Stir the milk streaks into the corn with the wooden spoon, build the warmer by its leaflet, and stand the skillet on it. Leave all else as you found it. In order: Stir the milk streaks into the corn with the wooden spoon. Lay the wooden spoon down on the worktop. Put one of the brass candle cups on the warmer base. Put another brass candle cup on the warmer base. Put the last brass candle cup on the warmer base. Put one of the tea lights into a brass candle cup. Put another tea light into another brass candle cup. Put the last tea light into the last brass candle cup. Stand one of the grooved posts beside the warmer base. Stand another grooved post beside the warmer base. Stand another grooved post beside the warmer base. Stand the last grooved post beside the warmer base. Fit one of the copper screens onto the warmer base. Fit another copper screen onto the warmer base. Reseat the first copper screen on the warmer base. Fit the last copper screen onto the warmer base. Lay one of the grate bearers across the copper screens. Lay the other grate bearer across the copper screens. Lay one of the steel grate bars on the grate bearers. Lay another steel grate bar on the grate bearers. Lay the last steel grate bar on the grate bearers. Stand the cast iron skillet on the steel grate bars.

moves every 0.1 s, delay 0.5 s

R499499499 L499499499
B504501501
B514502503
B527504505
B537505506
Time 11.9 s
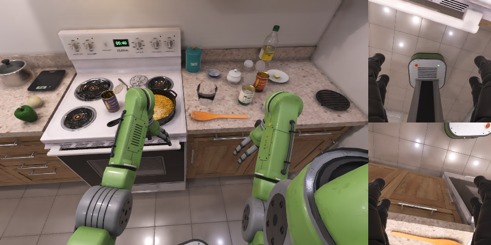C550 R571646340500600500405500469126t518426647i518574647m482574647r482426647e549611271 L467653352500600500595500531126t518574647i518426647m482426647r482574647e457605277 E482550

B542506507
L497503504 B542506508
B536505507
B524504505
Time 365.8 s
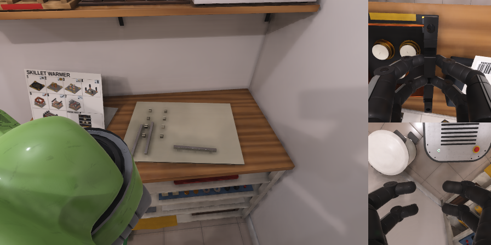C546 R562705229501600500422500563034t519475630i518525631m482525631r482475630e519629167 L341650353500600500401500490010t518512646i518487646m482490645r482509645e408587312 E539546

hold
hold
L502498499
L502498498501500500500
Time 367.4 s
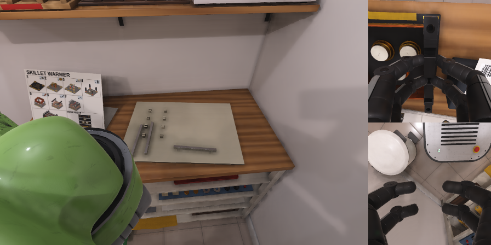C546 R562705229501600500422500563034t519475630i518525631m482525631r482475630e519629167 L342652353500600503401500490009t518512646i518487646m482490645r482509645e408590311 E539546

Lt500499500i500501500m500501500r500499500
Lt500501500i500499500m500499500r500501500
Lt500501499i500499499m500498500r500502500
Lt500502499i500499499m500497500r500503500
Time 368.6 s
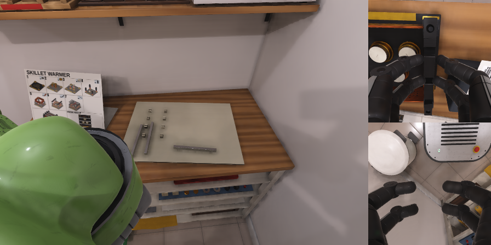C546 R562705229501600500422500563034t519475630i518525631m482525631r482475630e519629167 L342653353500600503401500490020t518518646i518482646m482484646r482515646e408591311 E539546

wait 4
L502499500
hold
hold
hold
L502488500t500499500i500502500m500502500r500498500
L505478503500501500500t500494499i500509498m500508498r500492498
L514478512500504500500t500498500i500503500m500502500r500498500
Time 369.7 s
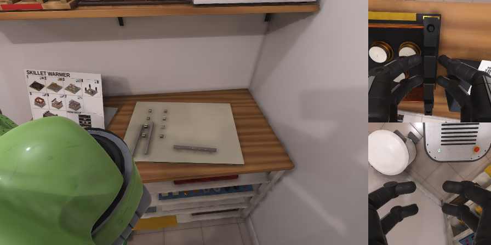C546 R562705229501600500422500563034t519475630i518525631m482525631r482475630e519629167 L342653353500600503401500490023t518520646i518481646m482481646r482519646e408591311 E539546

L525486522500508500500t500501501i500498501m500498501r500503501
L534493529500511500500t500503501i500495501
Re501501499 L540497534499513500500r500503501e521501514
L544499534499514500500m500498500e522502514
L545499532500515500500e524505513
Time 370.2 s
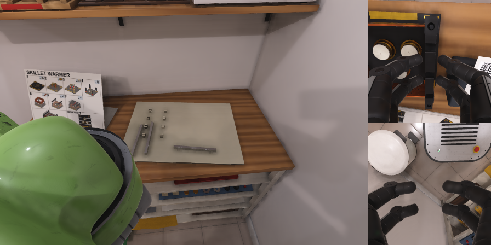C546 R562705229501600500422500563034t519475630i518525631m482525631r482475630e519629167 L343648354500600504400500491016t518517646i518485646m482485645r482515645e410589312 E539546

Re501499500 L546499529500515500500e524504511
L547499527500515499500
L548500525500514499500
L549499524500514500500
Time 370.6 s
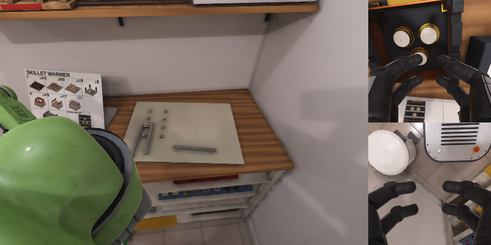C546 R562705229501600500422500563034t519475630i518525631m482525631r482475630e519629166 L358645367500600503400500508022t518519647i518481646m482482647r482519647e419590317 E539546

L550499522500515500500
L551499520500515500500
L552500517500515499500
L552499514499515499500
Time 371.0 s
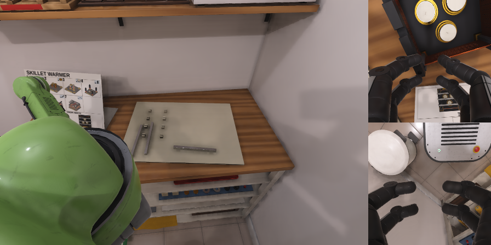C546 R562705229501600500422500563034t519475630i518525631m482525631r482475630e519629167 L377645380501600503405500530022t518519647i518481646m482481646r482519647e430592321 E539546

L553499512499516500500
L553499510500516500500
L554499507500516500500
L554499505500516499500
